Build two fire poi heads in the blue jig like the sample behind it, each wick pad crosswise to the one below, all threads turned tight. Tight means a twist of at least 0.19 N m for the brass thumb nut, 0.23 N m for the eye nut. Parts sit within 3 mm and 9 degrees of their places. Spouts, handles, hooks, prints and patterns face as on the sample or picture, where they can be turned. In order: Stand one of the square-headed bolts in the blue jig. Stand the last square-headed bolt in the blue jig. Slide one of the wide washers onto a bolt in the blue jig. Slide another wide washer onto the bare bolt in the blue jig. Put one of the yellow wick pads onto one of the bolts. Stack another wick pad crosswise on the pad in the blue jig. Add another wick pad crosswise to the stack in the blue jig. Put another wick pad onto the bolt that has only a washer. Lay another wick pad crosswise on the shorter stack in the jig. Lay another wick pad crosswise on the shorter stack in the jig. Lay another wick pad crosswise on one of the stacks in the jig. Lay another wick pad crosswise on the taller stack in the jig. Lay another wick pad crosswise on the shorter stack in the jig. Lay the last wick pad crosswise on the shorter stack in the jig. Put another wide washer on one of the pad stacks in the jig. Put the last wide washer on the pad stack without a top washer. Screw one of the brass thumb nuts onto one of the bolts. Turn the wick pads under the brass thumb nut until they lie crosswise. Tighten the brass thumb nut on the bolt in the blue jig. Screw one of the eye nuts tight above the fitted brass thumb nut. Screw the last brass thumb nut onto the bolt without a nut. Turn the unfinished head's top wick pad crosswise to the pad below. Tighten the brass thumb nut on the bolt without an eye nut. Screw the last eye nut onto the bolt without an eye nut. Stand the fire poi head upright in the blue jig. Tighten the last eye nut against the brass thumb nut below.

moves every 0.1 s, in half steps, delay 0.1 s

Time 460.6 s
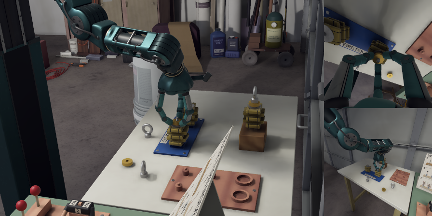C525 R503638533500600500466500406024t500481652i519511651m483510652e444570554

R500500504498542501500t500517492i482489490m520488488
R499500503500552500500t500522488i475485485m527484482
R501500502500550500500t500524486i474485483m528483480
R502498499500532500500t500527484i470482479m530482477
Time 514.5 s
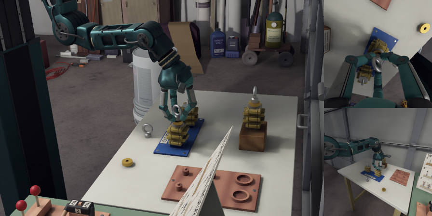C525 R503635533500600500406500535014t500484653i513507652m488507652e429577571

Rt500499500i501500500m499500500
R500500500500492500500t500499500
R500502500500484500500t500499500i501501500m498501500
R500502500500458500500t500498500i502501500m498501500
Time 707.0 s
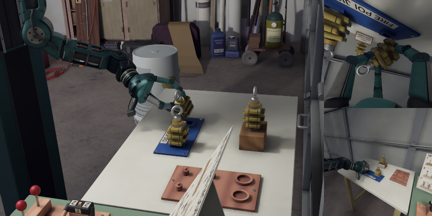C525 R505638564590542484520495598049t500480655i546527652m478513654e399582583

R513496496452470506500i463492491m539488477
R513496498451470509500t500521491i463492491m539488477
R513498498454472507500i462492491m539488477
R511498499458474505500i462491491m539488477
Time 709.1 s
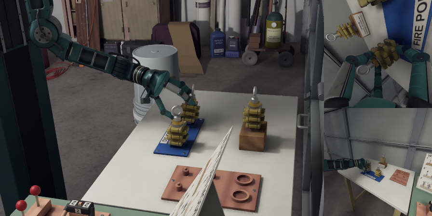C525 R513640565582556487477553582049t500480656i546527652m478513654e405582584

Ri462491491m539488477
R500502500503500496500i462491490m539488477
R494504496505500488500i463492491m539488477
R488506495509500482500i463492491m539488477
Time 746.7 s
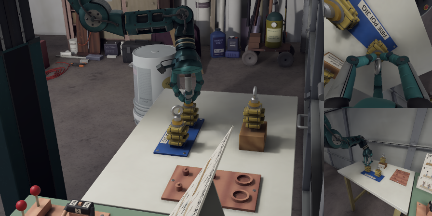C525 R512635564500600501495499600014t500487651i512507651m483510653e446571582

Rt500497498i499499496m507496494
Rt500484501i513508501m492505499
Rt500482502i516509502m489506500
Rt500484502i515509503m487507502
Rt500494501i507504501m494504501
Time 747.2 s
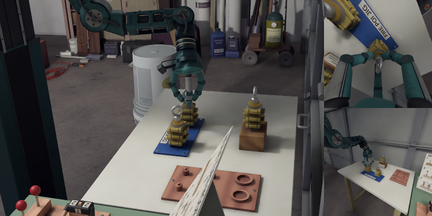C525 R513636564500600501496499600039t500471652i524514652m476514652e446571583

Rt500499500i502501500m498501500
Rt500502500
R500500500
Rt500501500i499500500
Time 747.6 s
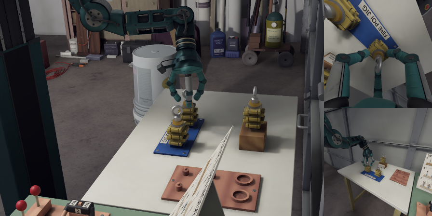C525 R513636564500600500496500600047t500468653i527516652m473516652e446571583

hold
hold
hold
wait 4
R500484500
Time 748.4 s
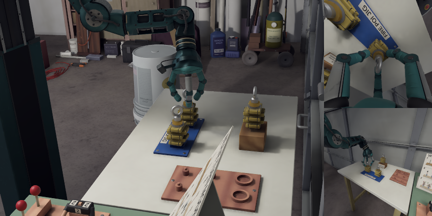C525 R513636564500600500496500600046t500469653i527515652m473516652e446571583

R500466500
R500448500
R500438500
R500434500
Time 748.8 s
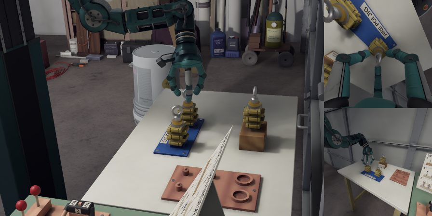C525 R513629564500600500496500600046t500469653i527515652m473516652e446571583

R499436498
R499446498
R500458500
R500476500
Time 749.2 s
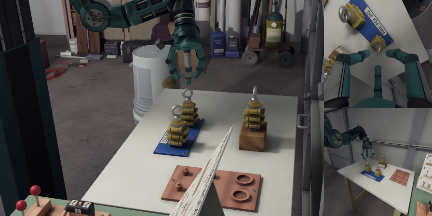C525 R512616564500600500496500600046t500469653i527515652m473516652e447571583

hold
hold
hold
hold
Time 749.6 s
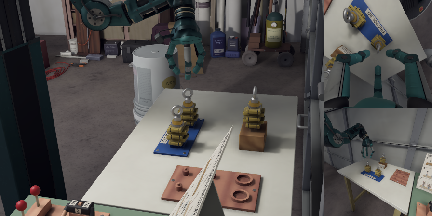C525 R512613564500600500496500600046t500469653i527515652m473516652e447571583

hold
hold
hold
hold
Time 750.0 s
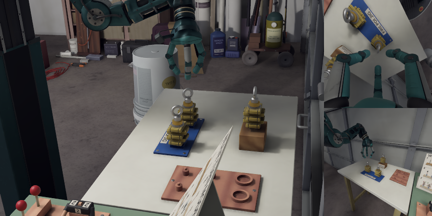C525 R512613564500600500496500600046t500469653i527515652m473516652e447570583

hold
hold
hold
hold
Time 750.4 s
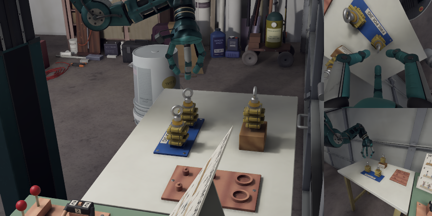C525 R512613564500600500496500600046t500469653i527515652m473516652e447570583

done
